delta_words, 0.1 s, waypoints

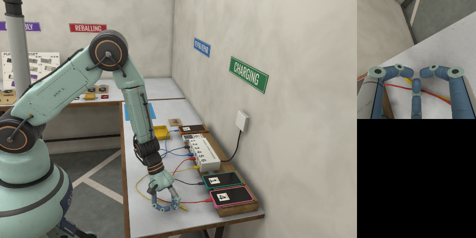R 14 677 583, 41 83 -38, -60 57 57, 14, tips 0 -15 132, 13 8 132, -13 8 132. Base. Camera 708, 2 46 89, 100 -5 0

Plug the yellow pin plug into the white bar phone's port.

R left 4 down 15 near 16 cw 3 open 1t500499500i500500500m500500500 B500499500
